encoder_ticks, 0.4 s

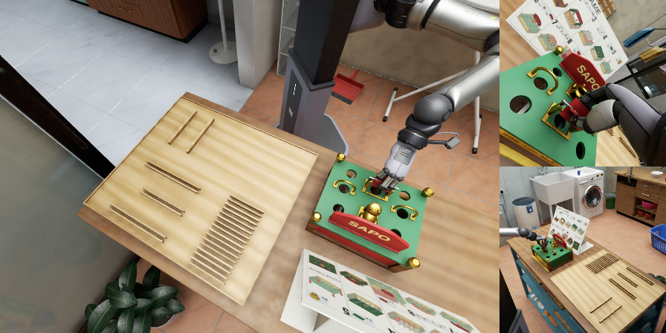R joints 100 61 -93 103 110 -44 -38, -179 -608 145, -12 -6 -99, -74 -66 13, 9, tips 13 27 104, 20 49 105, 5 48 105, -8 37 47. Torso joints 747. Base. Camera -581 -783 748, 11 47 -88, 96 -27 -3
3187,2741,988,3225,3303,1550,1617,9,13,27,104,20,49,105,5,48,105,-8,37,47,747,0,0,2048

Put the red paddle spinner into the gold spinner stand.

3190,2746,1020,3223,3324,1580,1597,0,13,36,102,19,44,103,5,44,103,-8,37,47,747,0,0,2048
